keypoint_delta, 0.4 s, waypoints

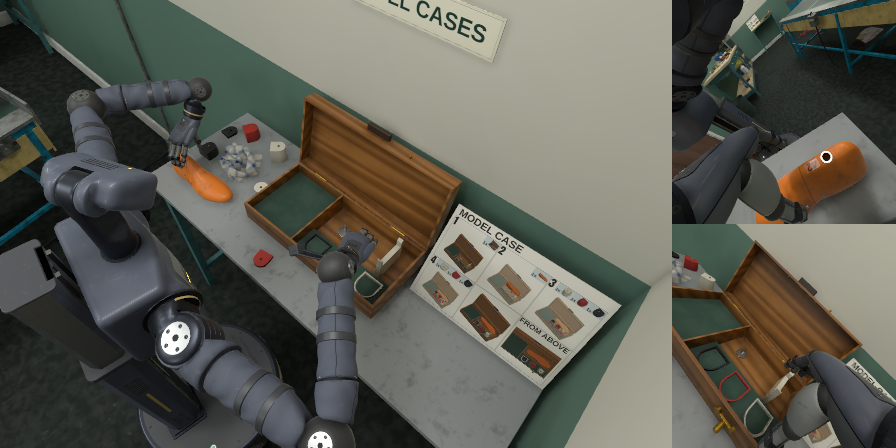R 42 910 552, 7 98 16, 38 -17 91, 96, tips 15 -12 123, 21 106 124, 4 106 125, -13 107 122, -28 104 102. L -484 995 1006, 0 100 0, 62 0 79, 84, tips 15 3 124, 21 -96 126, 4 -96 125, -12 -97 122, -28 -98 106. Base. Camera 1122, 0 81 59, 100 0 0

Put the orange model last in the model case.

R500500500t500500500i500500500r500500500 L494510505504501502494500498t500500500i500500500m500500500r500499500l500499500 B500500500
